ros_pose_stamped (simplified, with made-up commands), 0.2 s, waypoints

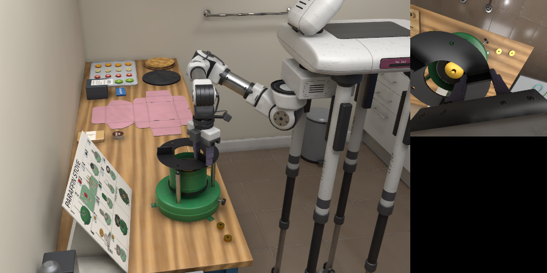R 580 175 1006, 0 0 -100, -50 86 0, 50. Base. Camera 802 1393 1768, -16 -86 -48, -98 18 1
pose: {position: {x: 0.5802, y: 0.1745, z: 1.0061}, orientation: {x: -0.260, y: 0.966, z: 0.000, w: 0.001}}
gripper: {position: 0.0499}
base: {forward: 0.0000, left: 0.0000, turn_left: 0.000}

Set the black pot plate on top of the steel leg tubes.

pose: {position: {x: 0.5800, y: 0.1741, z: 0.9975}, orientation: {x: -0.260, y: 0.966, z: -0.004, w: 0.002}}
gripper: {position: 0.0397}
base: {forward: 0.0000, left: 0.0001, turn_left: 0.000}
